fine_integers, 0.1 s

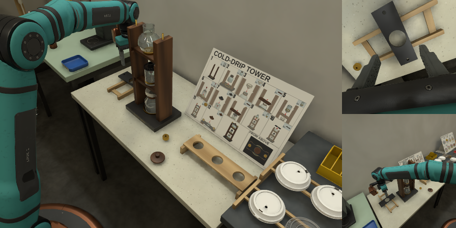R 822 107 141, -3 -1 -100, -88 47 2, 70. Base. Camera -48 -600 804, 65 37 -67, 50 -87 0
82213,10693,14111,16046,-26687,-145,6980,0,0,0

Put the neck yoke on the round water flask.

82498,10967,9061,18293,-25392,-108,6980,-20,10,0
